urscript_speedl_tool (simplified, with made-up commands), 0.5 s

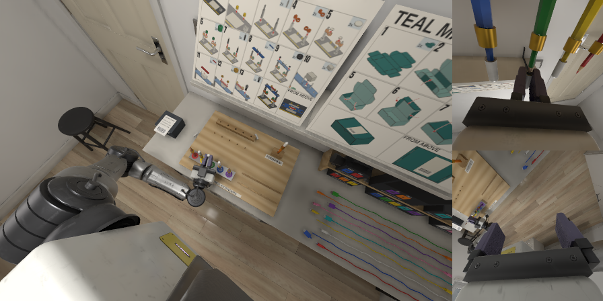R 348 218 -143, 0 100 0, 50 0 -87, 94. L -77 636 211, 24 -1 97, -97 0 24, 11. Base. Head 37 69. Camera 813, 0 93 36, 100 0 0

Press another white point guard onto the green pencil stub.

right: speedl(in_tool([0.000, 0.000, 0.000, 0.00, 0.00, 0.00]), a=5)
right: rq_move(0)
left: speedl(in_tool([0.008, -0.001, 0.000, 0.00, 0.00, 0.00]), a=5)
left: rq_move(255)
set_base([0.000, 0.000, 0.000])
set_head([0.00, 0.00])
